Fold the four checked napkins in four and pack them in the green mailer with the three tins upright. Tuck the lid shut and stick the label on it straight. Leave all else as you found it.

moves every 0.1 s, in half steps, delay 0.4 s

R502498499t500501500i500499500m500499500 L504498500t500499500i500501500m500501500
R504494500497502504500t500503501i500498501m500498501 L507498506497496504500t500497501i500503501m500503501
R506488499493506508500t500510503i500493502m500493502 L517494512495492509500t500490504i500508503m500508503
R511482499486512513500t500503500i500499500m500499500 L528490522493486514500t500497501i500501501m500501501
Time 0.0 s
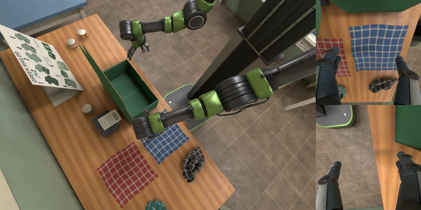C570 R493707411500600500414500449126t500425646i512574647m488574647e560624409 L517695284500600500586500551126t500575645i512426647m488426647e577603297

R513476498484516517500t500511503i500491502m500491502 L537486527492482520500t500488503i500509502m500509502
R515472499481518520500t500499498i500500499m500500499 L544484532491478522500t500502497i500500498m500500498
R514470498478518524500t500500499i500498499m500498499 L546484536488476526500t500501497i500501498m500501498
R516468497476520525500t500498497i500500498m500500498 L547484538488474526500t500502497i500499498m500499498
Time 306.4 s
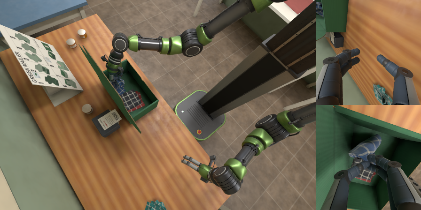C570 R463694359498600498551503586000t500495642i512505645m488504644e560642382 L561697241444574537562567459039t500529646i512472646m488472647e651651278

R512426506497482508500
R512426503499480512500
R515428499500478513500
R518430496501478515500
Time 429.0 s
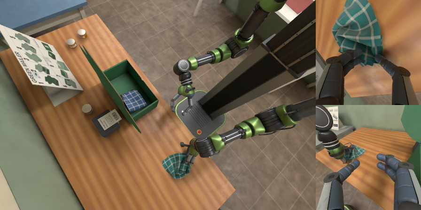C570 R550686306468538413406500534039t500471646i512528646m488528647e630655395 L573725247486587452524550583029t500524646i512477647m488478647e656654290

L560502533496508502500
L558502534496508502500
L554502530496508502500
L548502526498508501500
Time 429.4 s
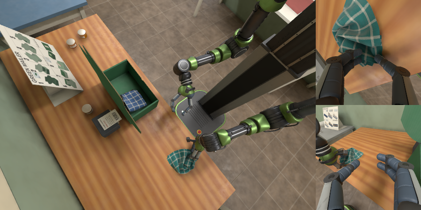C570 R550686306468538413406500534039t500471646i512528646m488528647e630655395 L581725253483586452529551581029t500523646i512477647m488478647e666656294

L538502520t500507501
L528502513497504499500
L517502508
Lt500508501i500499500m500499500
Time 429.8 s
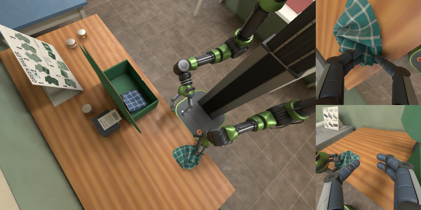C570 R550686306468538413406500534039t500471646i512528646m488528647e630655394 L589725258479585452532553579029t500523645i512477647m488478647e676657298

L506496504496500502500
L508486507491500504500t500510501i500498500m500497500
L510476511486500507500i500498500m500498500
L511466515480500509500t500509501i500497500m500497500
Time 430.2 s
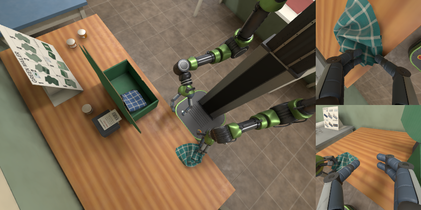C570 R550686306468538413406500534039t500471646i512528646m488528647e630655394 L593725260479585451533553578029t500524645i512477647m488477647e680657299

L511462515478500510500t500502500
L510466513480500509500t500496500
L508476507t500494500
hold
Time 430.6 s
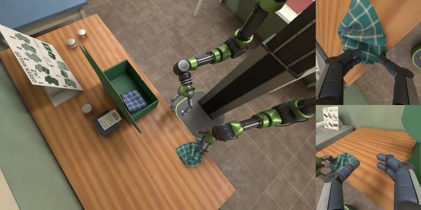C570 R550686306468538413406500534039t500471646i512528646m488528647e630655394 L594722261476581446532559574041t500533646i512475647m488475647e684657300

hold
hold
L501500502
hold
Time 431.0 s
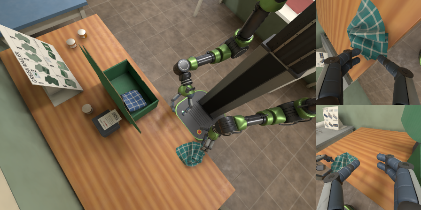C570 R551685306468538413406500534039t500471646i512528646m488528647e630655394 L595718262473575439529566569038t500529646i512474647m488474647e689656300

L496502500502500499500
L488506493505500497500
L475510485509500496500
L468514480514500493500
L466516480516500492500
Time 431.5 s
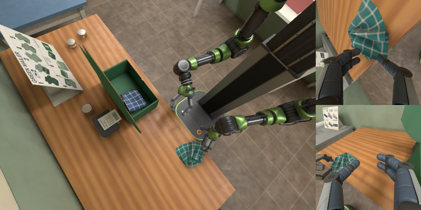C570 R550686306468538413406500534039t500471646i512528646m488528647e630655394 L595718262473575439529566569038t500528646i512474647m488474647e689656300

L470518483516500492500
L479518488513500494500
L487518491509500496500
L494518496508500498500
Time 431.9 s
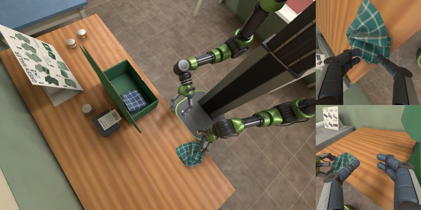C570 R550686306468538413406500534039t500471646i512528646m488528647e630655394 L590720259476580444531561573038t500528646i512474647m488474647e681657299

L497516499506500499500
L497512499
L498506501502500499500
L504504503t500500499
